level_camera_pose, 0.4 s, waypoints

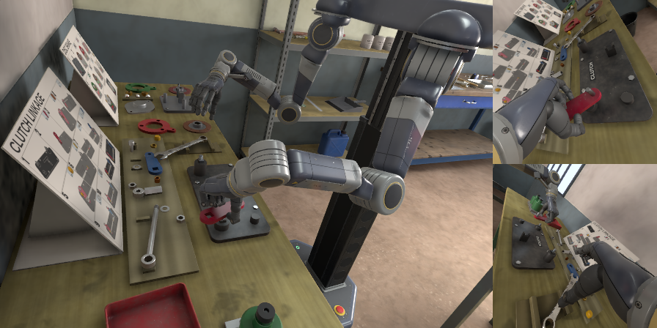R -73 394 940, -12 89 -45, -22 -46 -86, 96, tips 15 -12 123, 21 106 124, 4 106 125, -13 107 122, -28 104 102. L 12 465 538, -1 100 1, 66 2 -75, 19, tips 17 -23 107, 17 -69 108, 6 -45 62, -10 -42 56, -22 -42 51. Base. Camera 527, 8 51 85, 99 -15 0
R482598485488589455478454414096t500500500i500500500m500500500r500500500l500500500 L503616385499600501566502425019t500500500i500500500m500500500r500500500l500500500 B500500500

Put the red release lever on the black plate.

R482598485488589456478454414096 L512618391499600502542502409004t500488495i502512494m500501500l501501501
